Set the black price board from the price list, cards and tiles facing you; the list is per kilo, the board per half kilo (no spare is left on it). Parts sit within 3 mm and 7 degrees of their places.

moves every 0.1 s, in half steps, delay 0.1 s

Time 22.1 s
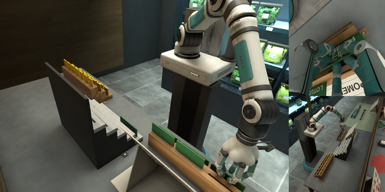C533 R577639347490599491427486433027t500478647i520493647m513517647r488517647l480494647e572512432

Rt500505500i495501500m497496500r503495500l506502500
Rt500505500i495501500m497496500r503495500l506502500
Rt500505500i494502500m499500500r500500499l507502499
Rt500505500i494503500r500500499l507503499
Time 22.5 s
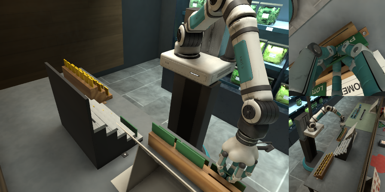C533 R576639347490599491427486433017t500485647i515494647m510514647r490513648l486495648e572513432

Rt500506500i494503499m500500499l508504500
Rt500506499i493503499l508504500
R501492503t500507499i491503501l508503500
R501486503t500504498i492503499m498496498r502496498l508503497
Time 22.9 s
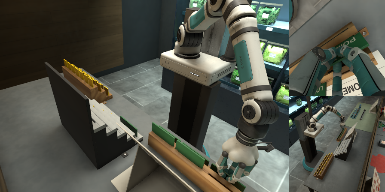C533 R577639347490599491427486433016t500489648i511496648m510515647r490515648l490497650e572513432

R499478502t500505497i493502494m497493497r504493497l510503494
R499472504t500505496l510503493
R505462510m497494497
R514454520r502494497l508503494
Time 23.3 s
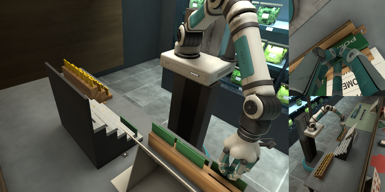C533 R577635347490599491427486433014t500490648i510497649m510515647r491515647l491497650e572511434

R516440531t500504497l508503495
R511428546
R494424557i494502496
R470428566t500504498
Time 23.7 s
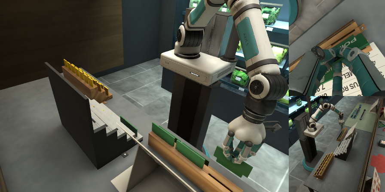C533 R579621355490599490427486433013t500490647i510497648m509514647r492514647l491497649e572501442

R444438567503500499500l507504496
R428452563i495503497
R417466559t500504498
R410476554
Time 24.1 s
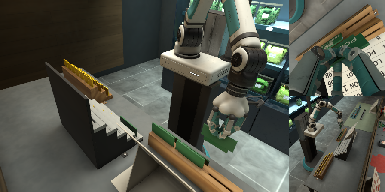C533 R569610367491599491427487433013t500490647i510497647m509514647r492514647l491497649e567490457

R406486553t500503498
R403492550503500499500
R403496545l507505496
R401500545t500503498l506505496
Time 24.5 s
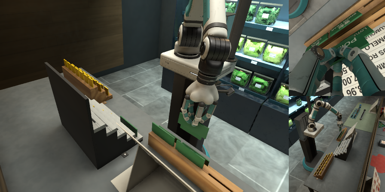C533 R546606379492599492427488433014t500489646i510497647m509514647r492514647l491497649e560484466

R401506543
R401508543
R400510540t500503498
R401514538502500501500
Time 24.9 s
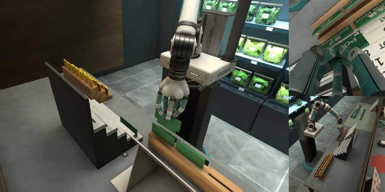C533 R527608387492599492427489433014t500489646i510497647m509514647r492514647l491497649e553483470

R401518538
R402520537i496503497
R402524537500502500500
R404526535
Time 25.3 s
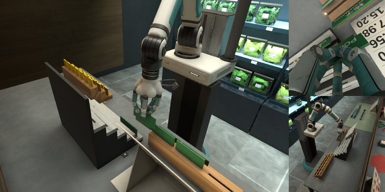C533 R502613396493599493427490432014t500489646i510497647m509514647r492514647l491497649e545485470

R414528532l505505496
R428528529
R445526523t500502498
R462524516
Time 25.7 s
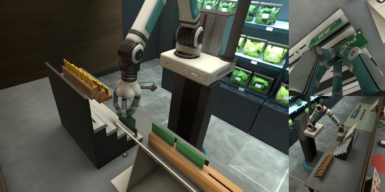C533 R485619402493599493426490433014t500489646i510497647m509514647r492514647l491497649e536488468

R479516511l505506497
hold
hold
hold
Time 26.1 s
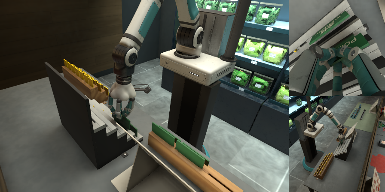C533 R481622404493599493427490433014t500489645i510497647m509514647r492514647l491498649e532490466

Ri496504497
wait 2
R499502502502502501500
R499506502504504501500
R499508502
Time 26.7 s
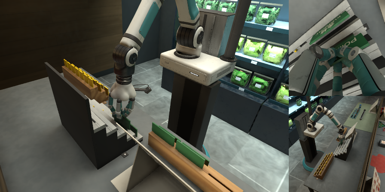C533 R481623404492599493426490433014t500489645i510497647m509514647r492514647l491498649e532491466

R499508502
R499508502
R497512501
R496516499497500501500
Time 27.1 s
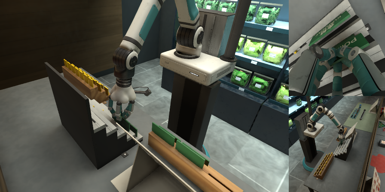C533 R480625403492600495425490434014t500489645i510497647m509514647r492514647l491498649e531492464

R496516499497500503500
R498508499
hold
hold
